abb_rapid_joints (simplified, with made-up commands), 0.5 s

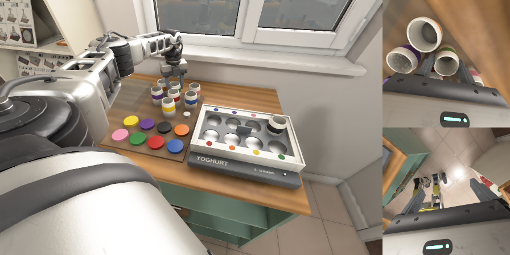R joints 149 70 -120 122 -60 102 -129, 310 -290 285, 0 0 -100, 0 -100 0, 110. L joints 83 57 -88 40 -91 83 49, 494 577 66, 1 4 -100, 92 -39 -1, 55. Torso joints 390. Base. Head 46 45. Camera 97 58 445, 49 50 -71, 72 -70 0
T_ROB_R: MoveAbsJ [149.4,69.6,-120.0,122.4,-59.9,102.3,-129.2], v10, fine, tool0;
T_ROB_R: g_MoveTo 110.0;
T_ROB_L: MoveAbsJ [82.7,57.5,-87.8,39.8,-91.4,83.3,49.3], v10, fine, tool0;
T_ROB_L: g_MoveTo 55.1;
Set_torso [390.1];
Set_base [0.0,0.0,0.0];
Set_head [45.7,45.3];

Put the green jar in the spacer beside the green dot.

T_ROB_L: MoveAbsJ [93.1,58.8,-87.2,43.3,-94.9,93.8,51.2], v200, fine, tool0;
T_ROB_L: g_MoveTo 43.2;
